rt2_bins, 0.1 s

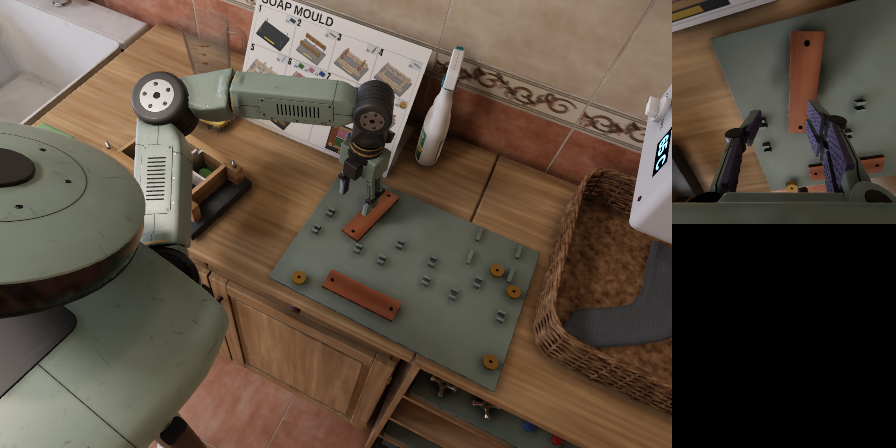R 667 -90 75, -1 1 -100, -9 -100 -1, 58. Base. Camera 71 -371 911, 50 27 -82, 56 -82 7

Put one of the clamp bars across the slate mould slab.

0 132 121 124 128 128 128 133 128 128 128
